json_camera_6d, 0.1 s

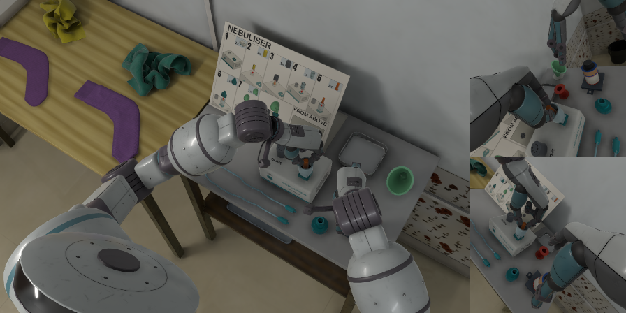R 276 113 1301, 9 47 88, 22 -87 44, 119, tips 21 -14 152, 30 130 154, 6 130 155. L 195 8 1413, 16 46 87, -97 25 5, 3, tips 22 -42 153, 24 -75 154, 9 -56 79. Base. Camera 2220, -9 -47 -88
{"right": {"position": [0.276, 0.113, 1.301], "rotation": [-0.970, -0.155, 0.187, 0.225, -0.868, 0.444], "gripper": 0.119, "thumb": [0.021, -0.014, 0.152], "index": [0.030, 0.130, 0.154], "middle": [0.006, 0.130, 0.155]}, "left": {"position": [0.195, 0.008, 1.413], "rotation": [0.201, 0.850, -0.487, -0.966, 0.254, 0.045], "gripper": 0.003, "thumb": [0.022, -0.042, 0.153], "index": [0.024, -0.075, 0.154], "middle": [0.009, -0.056, 0.079]}, "base": [0.000, 0.000, 0.000]}

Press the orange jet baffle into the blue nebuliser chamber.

{"right": {"position": [0.276, 0.113, 1.301], "rotation": [-0.970, -0.157, 0.186, 0.225, -0.867, 0.444], "gripper": 0.119, "thumb": [0.021, -0.014, 0.152], "index": [0.030, 0.130, 0.154], "middle": [0.006, 0.130, 0.155]}, "left": {"position": [0.195, 0.008, 1.413], "rotation": [0.201, 0.850, -0.488, -0.966, 0.254, 0.046], "gripper": 0.004, "thumb": [0.022, -0.042, 0.153], "index": [0.024, -0.075, 0.154], "middle": [0.009, -0.056, 0.079]}, "base": [0.000, 0.000, 0.000]}
